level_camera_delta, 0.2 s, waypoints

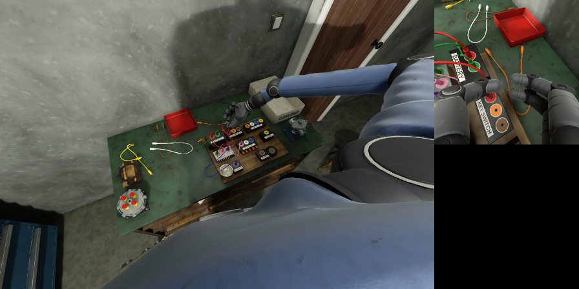R 50 800 662, -64 77 8, 8 -4 100, 14, tips 0 -19 158, 15 17 160, -15 17 160. Base. Head -24 58. Camera 1743, 0 85 53, 100 0 0

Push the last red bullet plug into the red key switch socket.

R476520530494501448504t500497501i500501501m500501501 B500500500 E498500
